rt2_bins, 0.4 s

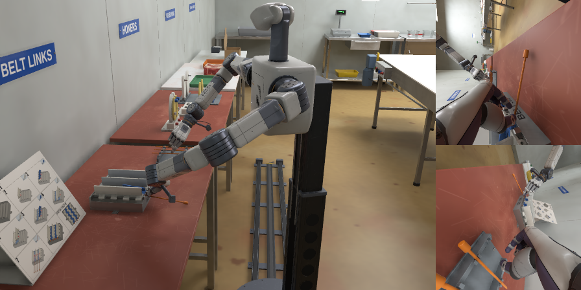R 425 -417 67, 53 -17 -83, 31 95 0, 7, tips 15 31 124, 15 63 125, 6 43 74, -10 40 66, -21 40 59. L 557 6 53, 47 -49 -73, 72 70 0, 5, tips 15 -33 124, 15 -61 125, 6 -43 74, -10 -40 66, -21 -39 59. Base. Camera 610 1558 848, -19 -91 -36, -98 20 0

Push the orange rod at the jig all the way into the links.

0 125 117 128 128 128 128 235 128 128 128 128 128 128 128 128 128 128 128 128 128 128 128 128 128 128 128 128 128 242 128 128 128 128 128 128 128 128 128 128 128 128 128 128 128 128 128 128
